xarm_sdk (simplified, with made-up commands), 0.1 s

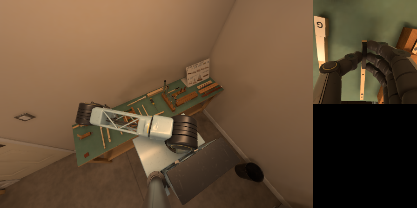R 654 391 54, 0 -5 -100, 10 -99 5, 5, tips 0 -16 175, 30 12 178, 0 12 178, -30 12 178. Base. Camera -1 172 1228, 45 -24 -86, -47 -88 0
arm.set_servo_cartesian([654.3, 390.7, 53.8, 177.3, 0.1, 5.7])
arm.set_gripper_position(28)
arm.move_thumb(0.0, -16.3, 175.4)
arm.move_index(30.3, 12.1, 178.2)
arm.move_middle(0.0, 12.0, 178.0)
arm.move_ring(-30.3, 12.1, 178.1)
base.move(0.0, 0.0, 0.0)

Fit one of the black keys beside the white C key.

arm.set_servo_cartesian([653.5, 389.3, 67.5, 177.6, 0.5, 15.2])
arm.set_gripper_position(0)
arm.move_thumb(0.0, 1.7, 167.4)
arm.move_index(30.3, 2.1, 174.2)
arm.move_middle(0.0, 1.9, 174.0)
arm.move_ring(-30.3, 2.2, 174.1)
base.move(-0.1, 0.0, 0.0)
